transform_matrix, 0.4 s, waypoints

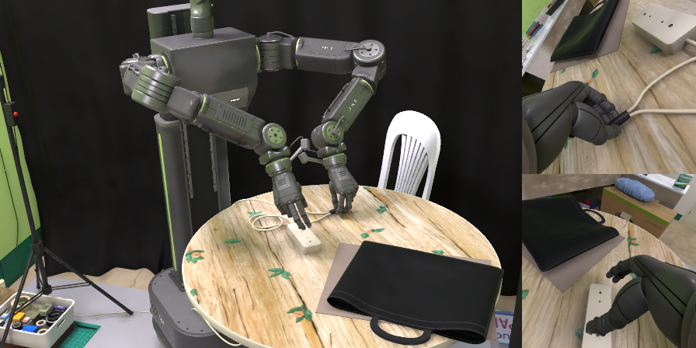R 586 -3 816, 10 42 -90, 84 -52 -15, 70, tips 13 -2 104, 20 80 105, 5 81 105, -8 34 55, -18 33 50. L 501 162 743, -10 1 -99, -99 6 10, 8, tips 13 -28 104, 21 -48 105, 5 -48 105, -9 -36 47, -18 -35 43. Camera 1682 -708 1530, -80 43 -42, 49 87 -4
right matrix: 0.533 0.841 0.096 0.586 0.745 -0.520 0.419 -0.003 0.402 -0.151 -0.903 0.816; gripper: 0.070; thumb: 0.013 -0.002 0.104; index: 0.020 0.080 0.105; middle: 0.005 0.081 0.105; ring: -0.008 0.034 0.055; little: -0.018 0.033 0.050
left matrix: -0.056 -0.993 -0.104 0.501 -0.998 0.055 0.012 0.162 -0.006 0.104 -0.995 0.743; gripper: 0.008; thumb: 0.013 -0.028 0.104; index: 0.021 -0.048 0.105; middle: 0.005 -0.048 0.105; ring: -0.009 -0.036 0.047; little: -0.018 -0.035 0.043

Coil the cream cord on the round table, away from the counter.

right matrix: -0.384 0.920 0.073 0.588 0.922 0.378 0.084 -0.001 0.050 0.100 -0.994 0.807; thumb: 0.013 -0.003 0.104; index: 0.020 0.081 0.105; ring: -0.009 0.033 0.055; little: -0.018 0.033 0.049
left matrix: -0.058 -0.993 -0.103 0.501 -0.998 0.057 0.013 0.162 -0.007 0.104 -0.995 0.743; gripper: 0.000; thumb: 0.016 -0.048 0.096; index: 0.018 -0.037 0.100; middle: 0.004 -0.041 0.101
